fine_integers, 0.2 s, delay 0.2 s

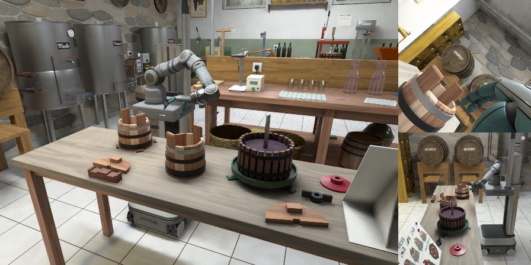R 342 274 166, 18 -54 -83, 26 -78 56, 70, tips 13 -2 104, 20 81 106, 5 80 105. Base. Camera 1387 861 514, -86 -37 -36, -39 92 0
34245,27423,16618,25139,4090,1262,7007,1285,-219,10436,2010,8071,10554,527,8026,10542,0,0,0

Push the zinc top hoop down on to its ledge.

done
